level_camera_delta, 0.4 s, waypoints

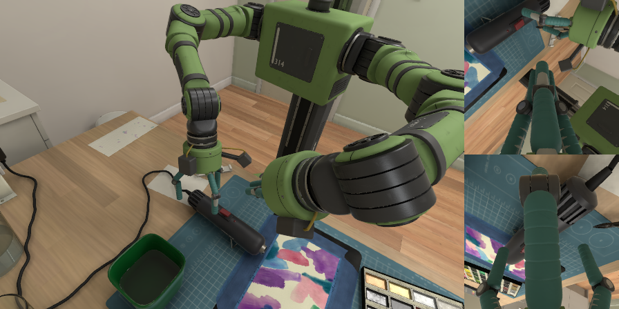R -29 472 377, 5 96 -27, -48 26 84, 102. L 64 317 281, -33 75 57, -76 -57 30, 2. Camera 544, 5 65 76, 100 -8 0

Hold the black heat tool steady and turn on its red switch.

R504507506500519500500 L499517506522477479498
